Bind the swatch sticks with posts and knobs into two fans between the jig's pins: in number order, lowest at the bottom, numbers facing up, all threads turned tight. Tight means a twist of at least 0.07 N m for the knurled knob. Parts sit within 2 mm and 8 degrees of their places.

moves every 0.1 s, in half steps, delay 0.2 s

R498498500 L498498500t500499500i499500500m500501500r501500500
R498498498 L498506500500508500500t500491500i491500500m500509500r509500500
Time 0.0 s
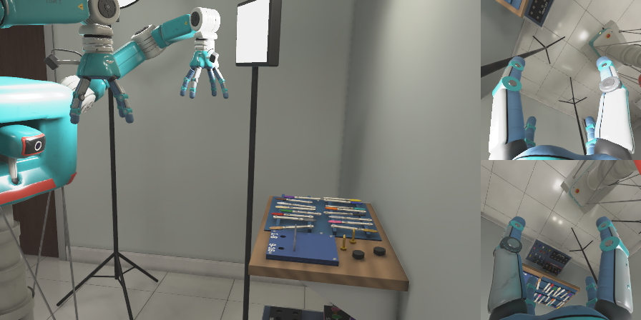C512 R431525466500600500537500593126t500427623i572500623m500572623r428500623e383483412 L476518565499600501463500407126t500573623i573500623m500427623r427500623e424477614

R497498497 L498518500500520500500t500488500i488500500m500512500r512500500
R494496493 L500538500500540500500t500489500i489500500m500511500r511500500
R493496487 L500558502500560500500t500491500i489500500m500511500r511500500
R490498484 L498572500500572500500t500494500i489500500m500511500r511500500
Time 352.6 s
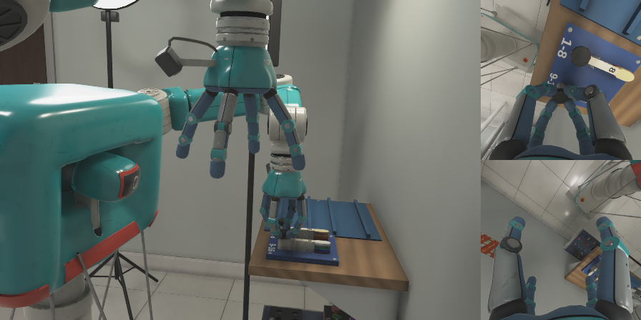C512 R504525371499600500529500596126t500427623i572500623m500572623r428500623e458484315 L526577443500600500568500573019t500516623i517500623m500483623r485500623e526512515

L498498500502612500500
L498498500502612500500
L498498500502612500500
L498498500500612500500
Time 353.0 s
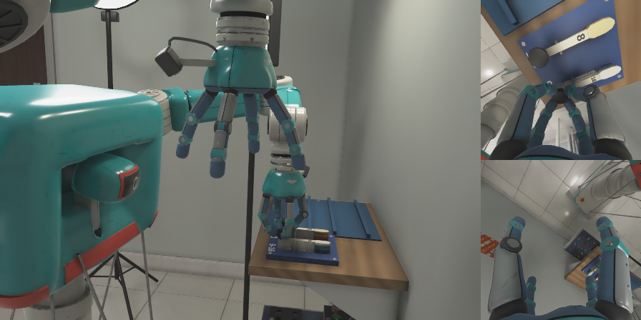C512 R504524371499600500529500596126t500427623i572500623m500572623r428500623e458485316 L526577443500600500600500500019t500516623i517500623m500483623r485500623e526514515

L498498500500612500500e500502500
L498498500502610500500
L498498500502610500500
L498498500500612500500
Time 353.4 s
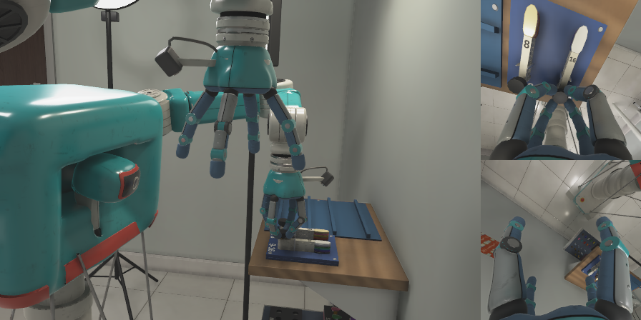C512 R504524371499600500529500596126t500427623i572500623m500572623r428500623e458484315 L526577443500600500567500426019t500516623i517500623m500483623r485500623e526515515

L498496500500612500500
L498496502500612500500
L500498500502612500500e502498500
L500498500502612500500
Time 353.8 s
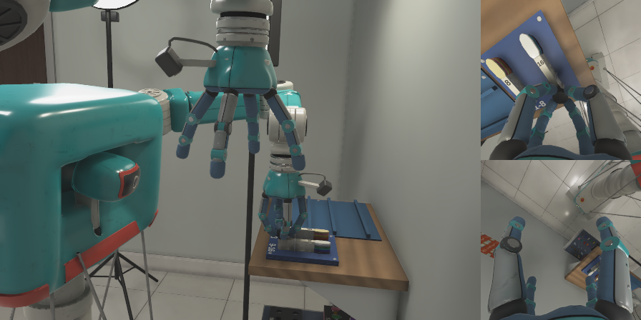C512 R504525371499600500529500596126t500427623i572500623m500572623r428500623e458484315 L526577443500600500491500400019t500516623i517500623m500483623r485500623e526517515

L498496500500612500500
L498496500500612500500
L498498500502612500500
L498498500502610500500
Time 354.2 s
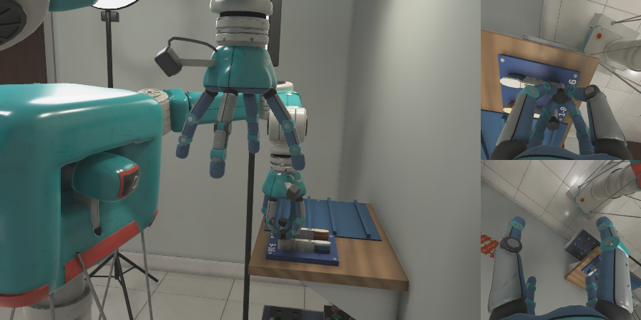C512 R504525371499600500529500596126t500427623i572500623m500572623r428500623e458484315 L526577443500600500420500440019t500516623i517500623m500483623r485500623e526517515

L498496500500600500500
L498496500500590500500e500496498
L498498500502584500500
L498496500502584500500
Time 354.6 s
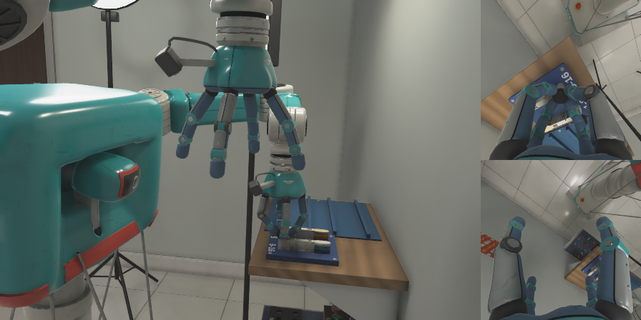C512 R504525371499600500529500596126t500427623i572500623m500572623r428500623e458484315 L526578443500600500401500513019t500516623i517500623m500483623r485500623e526518515

L498496500500584502500
L498498500500584502500
L498498500500584500500
L498496500500580500500
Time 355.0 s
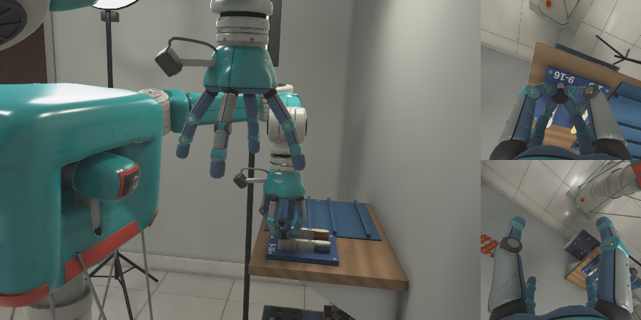C512 R504525371499600500529500596126t500427623i572500623m500572623r428500623e458484315 L526577443500600500427500568019t500516623i517500623m500483623r485500623e526519515

L498496500500550500500
hold
hold
hold
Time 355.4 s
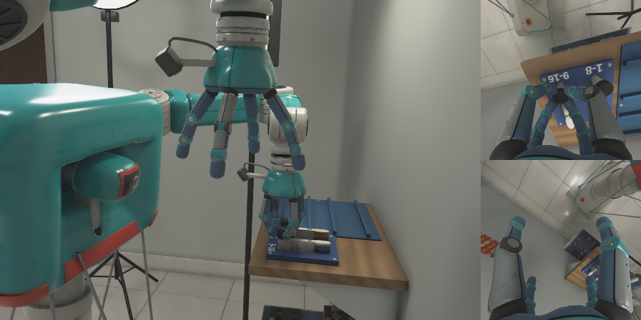C512 R504525371499600500529500596126t500427623i572500623m500572623r428500623e458484315 L526577443500600500464500593019t500516623i517500623m500483623r485500623e526519515

Lt500498499i497500499m500502499r503500499
Lt500501500i499500500m500501500r501500500
L498498500500498500500t500502500i502500500m500498500r498500500
L498498500500492500500t500503500i503500500m500497500r497500500
L498498500500474500500t500504500i504500500m500496500r496500500
L498496500500454500500
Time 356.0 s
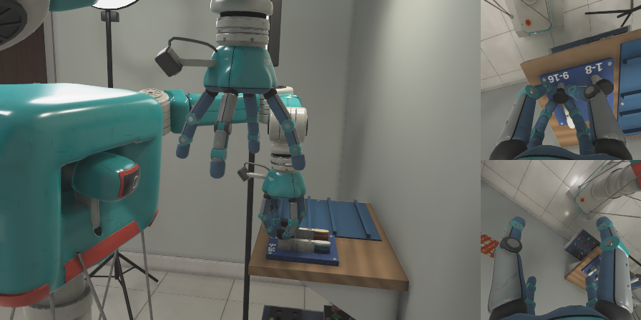C512 R504525371499600500529500596126t500427623i572500623m500572623r428500623e458484315 L526577443500600500463500593022t500517623i518500623m500482623r483500623e526519515

L498494500500426498500i502500500m500498500r496500500e500490498
L500494500500402498500t500502500i501500500
L498496502500390500500i501500500m500499500
L498496502498388500500
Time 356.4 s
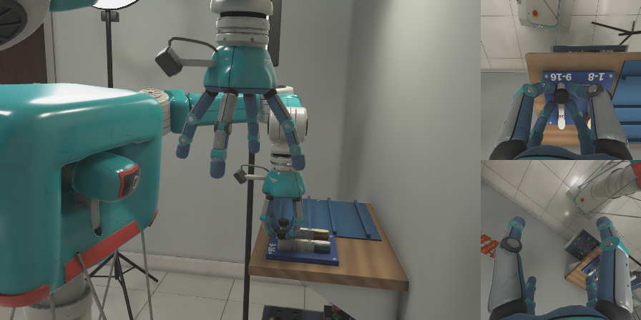C512 R504525371499600500529500596126t500427623i572500623m500572623r428500623e458484315 L526577443500600500428500569029t500521623i521500623m500479623r479500623e526518515

L498496500498388500500
L498496500500390500500e500488500
L498496500500390500500
L500496500500388498500
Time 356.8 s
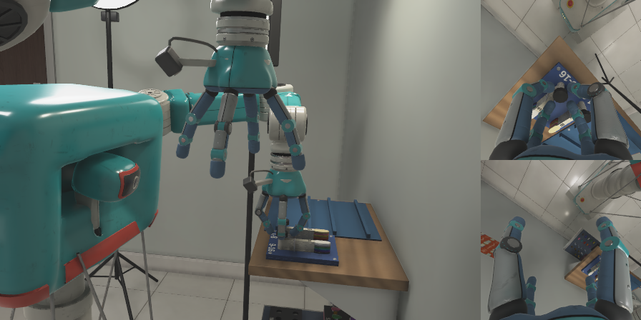C512 R504524371499600500529500596126t500427623i572500623m500572623r428500623e458484315 L526577443500600500400500493031t500522623i522500623m500478623r478500623e526517515

L498498500498388498500
L498498500498388498500
L498496500500388500500
L500496500500388500500
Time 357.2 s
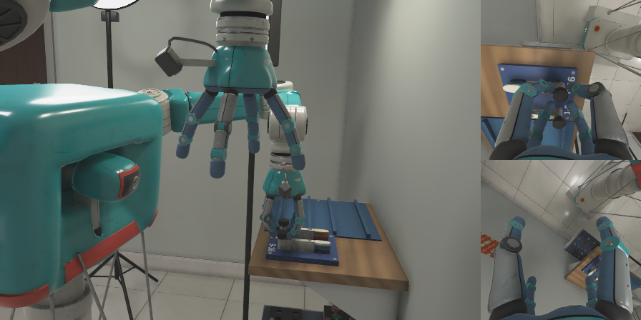C512 R504525371499600500529500596126t500427623i572500623m500572623r428500623e458484315 L526577443500600500437500422031t500522623i522500623m500478623r478500623e526516515

L500498500498390500500e499494496
L498498500498390500500
L498496500500388498500
L498498500500388500500
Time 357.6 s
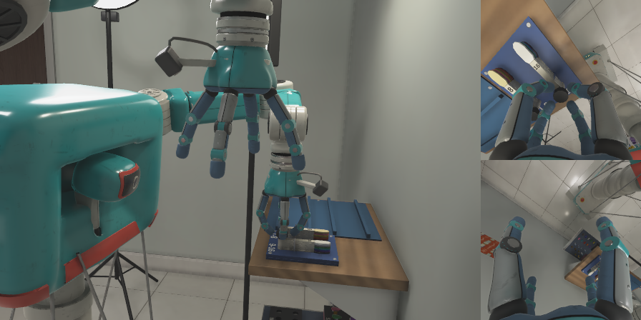C512 R504524371499600500529500596126t500427623i572500623m500572623r428500623e458484315 L526577443500600500515500401031t500522623i522500623m500478623r478500623e526515515

L498498500498388500500e499494496
L498498500498388500500
L498496500500388498500
L498498500500390500500
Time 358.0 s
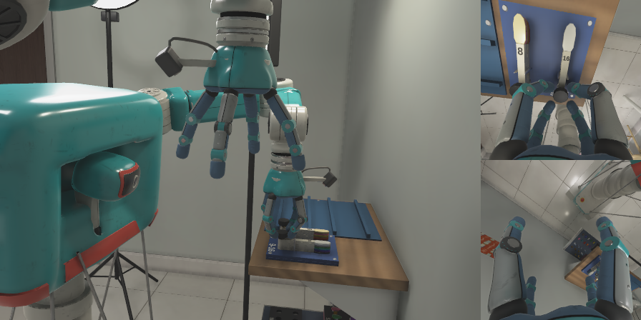C512 R504524371499600500529500596126t500427623i572500623m500572623r428500623e458484315 L526577443500600500583500445031t500522623i522500623m500478623r478500623e526514515

L498498500500390500500e499490496
L498498500500388500500
L498496500498388500500
L498498500498388498500
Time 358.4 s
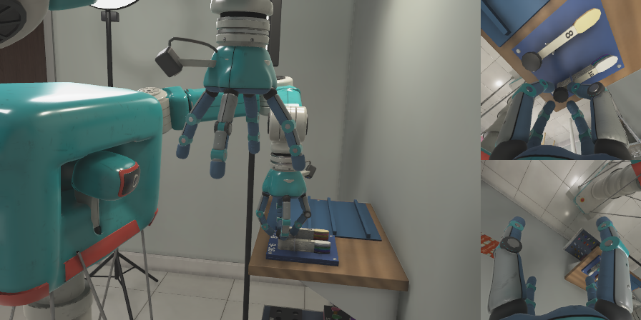C512 R504525371499600500529500596126t500427623i572500623m500572623r428500623e458484315 L526577443500600500597500524031t500522623i522500623m500478623r478500623e526512515

L498500500500388500500
L498498500500396500500
L500498500500436500500
L500498500500476500500
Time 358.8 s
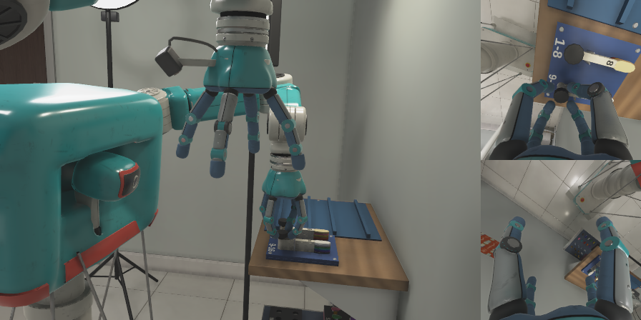C512 R504524371499600500529500596126t500427623i572500623m500572623r428500623e458484315 L526577443500600500549500587031t500522623i522500623m500478623r478500623e526512515

L498498500
hold
hold
hold
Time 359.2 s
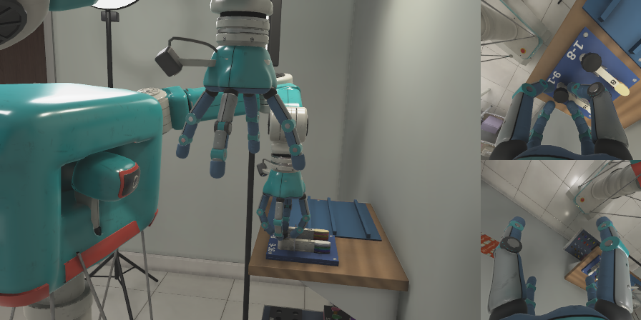C512 R504525371499600500529500596126t500427623i572500623m500572623r428500623e458484315 L526577443500600500531500595031t500522623i522500623m500478623r478500623e526512514

Lt500495500i495500500m500504500r505500500
hold
Lt500495500i495500500m500504500r505500500
Lt500495500i494500500m500505500r506500500
Lt500495500i494500500r506500500
Lt500500499i496500500m500505500r501500500
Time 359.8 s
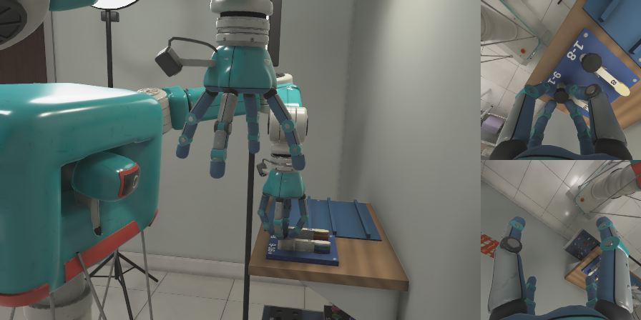C512 R504525371499600500529500596126t500427623i572500623m500572623r428500623e458484315 L526577443500600500531500595023t500517623i518500623m500482623r482500623e526512514

Lt500497498i495500497m500504498r505500497
Lt500496498i493500496m500506497r508500496
L498498500500512500500t500495498m500505497r508500496e498492502
L498498500500536500500r507500497
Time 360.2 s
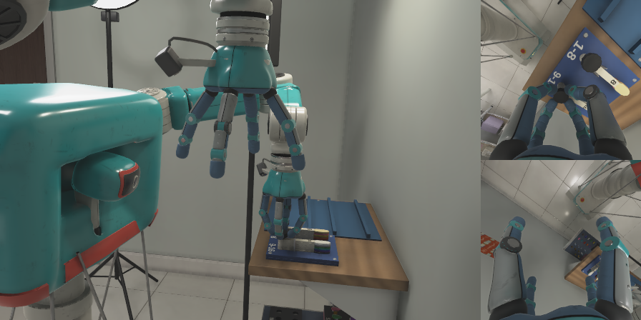C512 R504525371499600500529500596126t500427623i572500623m500572623r428500623e458484315 L526577443500600500531500595020t500517623i516500624m500483623r483500624e526512514

L498496500500558500500
L498498500500572500500
L498498500500580500500
L498498500500584500500
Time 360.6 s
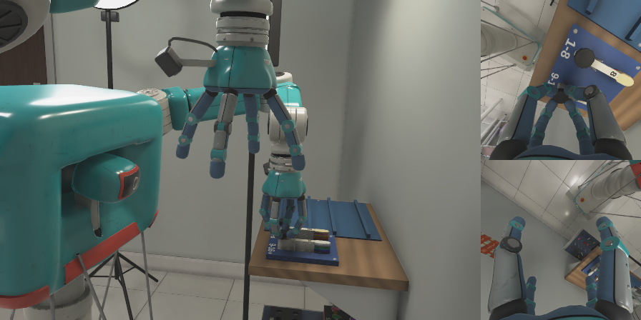C512 R504524371499600500529500596126t500427623i572500623m500572623r428500623e458485316 L526577443500600500558500581019t500516623i516500623m500483623r484500623e526512515

L498498500500584500500
L498498500500584498500
L498498500500584498500
L498498500502584500500e500496500
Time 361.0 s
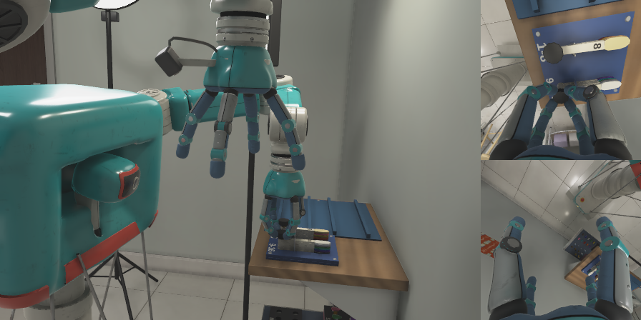C512 R504525371499600500529500596126t500427623i572500623m500572623r428500623e458485316 L526577443500600500595500532019t500516623i516500623m500483623r484500623e526513515

L498498500502584500500
L498496500500586500500
L498498500500566500500
L498498500500532500500
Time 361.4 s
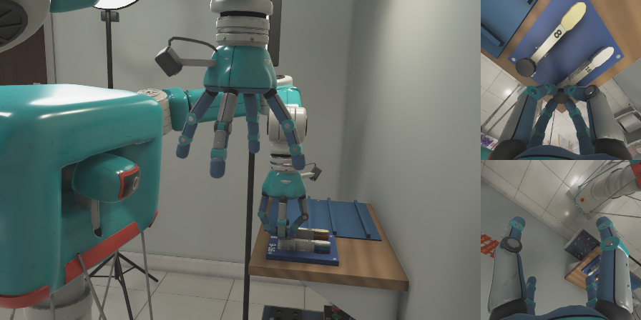C512 R504525371499600500529500596126t500427623i572500623m500572623r428500623e458485316 L526577443500600500595500470019t500516623i516500623m500483623r484500623e526514515

hold
hold
L500498500500532500500
L500498500502566500500
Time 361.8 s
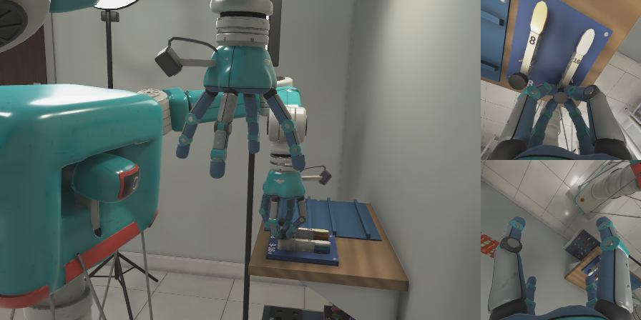C512 R504525371499600500529500596126t500427623i572500623m500572623r428500623e458485316 L526577443500600500586500450019t500516623i516500623m500483623r484500623e526514515

L498498500502578500500
L498496500500578500500
L498496500500580500500
L498498500500580500500
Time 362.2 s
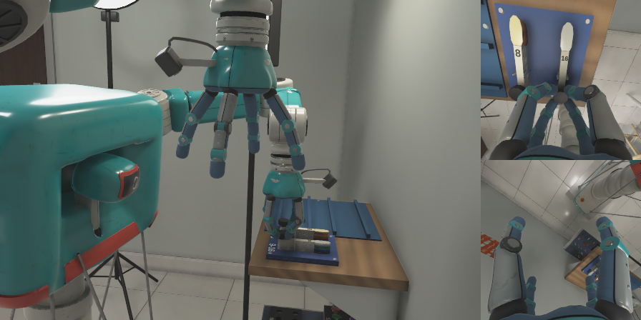C512 R504525371499600500529500596126t500427623i572500623m500572623r428500623e458485316 L526577443500600500556500417019t500516623i516500623m500483623r484500623e526515515

L498498500500580500500e500498498
L498498500500580500500
L498498500500578500500
L498498500502580500500
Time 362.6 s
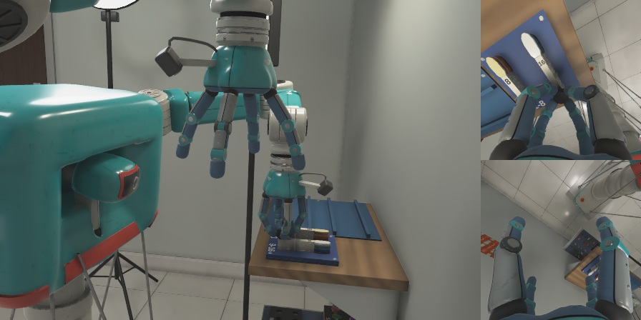C512 R504524371499600500529500596126t500427623i572500623m500572623r428500623e458484315 L526577443500600500499500400019t500516623i516500623m500483623r484500623e526515515

L498496500502580500500
L498496500500574500500
L498498500500546500500
hold
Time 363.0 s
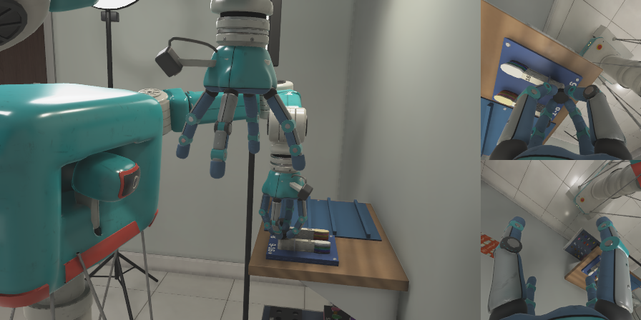C512 R504525371499600500529500596126t500427623i572500623m500572623r428500623e458484315 L526577443500600500444500417019t500516623i516500623m500483623r484500623e526517515

L498496500500502500500
hold
L498498500500506500500
L498498500500532500500
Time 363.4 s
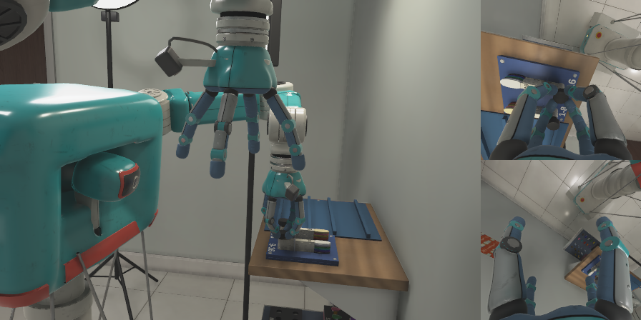C512 R504525371499600500529500596126t500427623i572500623m500572623r428500623e458484315 L526577443500600500433500426019t500516623i516500623m500483623r484500623e526517515

L498496500500562500500
L498496500500576500500e500498500
L498498500500578500500
L498498500500578500500
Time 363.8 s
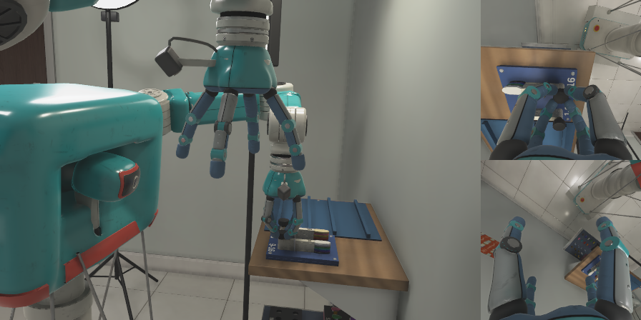C512 R504525371499600500529500596126t500427623i572500623m500572623r428500623e458484315 L526577443500600500414500450019t500516623i516500623m500483623r484500623e526517515

L500496502500578500500
L498496500502580500500
L498498500502580500500
L498498500500578500500
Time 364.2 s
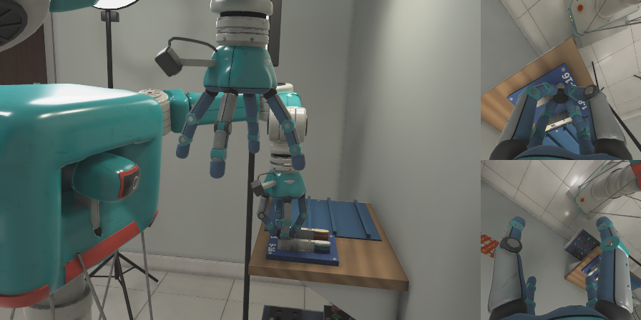C512 R504525371499600500529500596126t500427623i572500623m500572623r428500623e458484315 L526577443500600500400500505019t500516623i516500623m500483623r484500623e526518515

L498496500500578500500e500496498
L498496500500580500500
L498498500500580500500
L500498500500580500500
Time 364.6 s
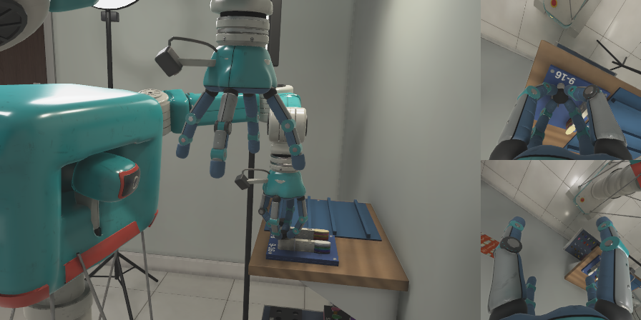C512 R504524371499600500529500596126t500427623i572500623m500572623r428500623e458484315 L526577443500600500420500559020t500516623i516500623m500483623r483500623e526518515

L500496500502576500500
L498496500502546500500
L498498500500516500500
Lt500497499m499507497
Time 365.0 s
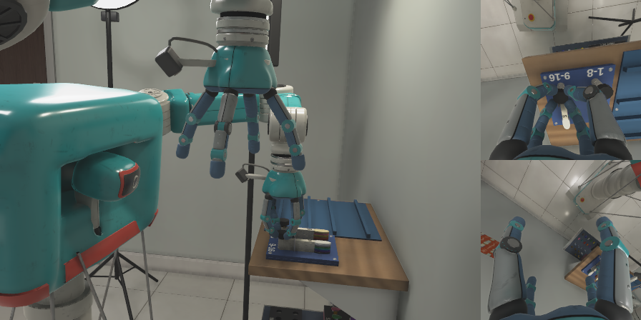C512 R504525371499600500529500596126t500427623i572500623m500572623r428500623e458484315 L526577443500600500463500593020t500516623i516500623m500483623r483500624e526519515

hold
L498498500500504500500
L498498500500530500500
L498498500500550500500
